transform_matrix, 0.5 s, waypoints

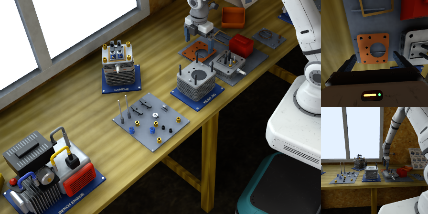R 569 -24 52, -1 0 -100, -99 17 1, 110. Base. Camera -150 1203 1247, 41 -53 -74, -83 -56 -6
matrix: -0.167 -0.986 -0.007 0.569 -0.986 0.167 0.000 -0.024 0.001 0.007 -1.000 0.052; gripper: 0.110
base: 0.000 0.000 0.000

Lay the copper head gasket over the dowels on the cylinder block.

matrix: -0.201 -0.980 0.001 0.571 -0.980 0.201 -0.002 -0.028 0.001 -0.001 -1.000 0.019
